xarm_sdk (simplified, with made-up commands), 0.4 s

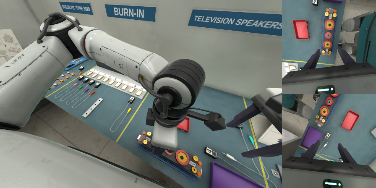R 338 -250 177, 0 0 -100, 98 21 0, 80. L 269 0 141, 0 -1 -100, -100 -8 0, 77. Base. Camera 146 24 498, 64 21 -74, 31 -95 0
right.set_servo_cartesian([338.1, -249.7, 176.6, 179.9, -0.1, 102.1])
right.set_gripper_position(530)
left.set_servo_cartesian([269.1, 0.5, 141.1, -179.9, -0.4, -85.3])
left.set_gripper_position(514)
base.move(0.0, 0.0, 0.0)

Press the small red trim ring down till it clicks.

right.set_servo_cartesian([337.8, -249.6, 176.4, 179.9, 0.0, 102.1])
left.set_servo_cartesian([268.3, 50.6, 176.2, -180.0, 0.0, -85.3])
left.set_gripper_position(533)
base.move(-0.1, 0.0, 0.0)
